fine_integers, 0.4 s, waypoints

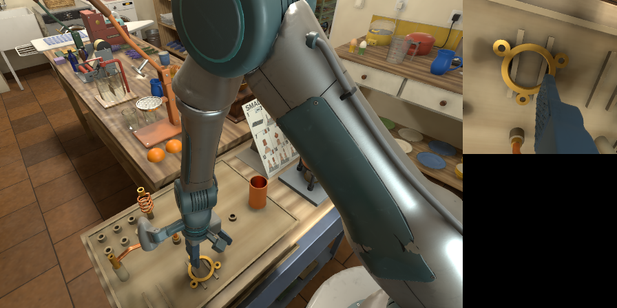R 451 61 79, 1 12 -99, 18 98 12, 88. Base. Camera 148 234 738, 52 -55 -66, -74 -67 -3
45103,6122,7948,2885,31224,1915,8830,0,0,0

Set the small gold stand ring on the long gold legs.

46479,9336,6180,2062,31211,2222,8830,0,-18,0
